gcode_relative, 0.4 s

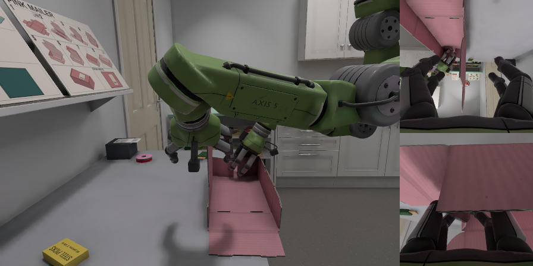R 544 -116 894, 54 1 -84, -1 100 0, 0, tips 18 -3 146, 18 9 146, -18 5 146, -18 -7 146. L 635 185 1052, -2 -77 -64, 100 -2 -1, 101, tips 18 61 147, 18 -56 146, -18 -54 147, -18 56 147. Base. Camera 587 725 1215, 9 -97 -22, -100 -8 -4

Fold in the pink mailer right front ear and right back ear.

T1 G91 G1 X0.0 Y0.4 Z0.0 A0.0 B0.0 C0.0 S0.5
T1 M100 (index) 0.0 0.9 0.9
T1 M100 (ring) 0.0 -1.0 0.0
T2 G91 G1 X-45.0 Y40.5 Z-47.3 A0.0 B0.0 C-3.4 S101.5
T2 M100 (thumb) 0.0 -5.2 0.1
T2 M100 (ring) 0.0 -1.0 0.4
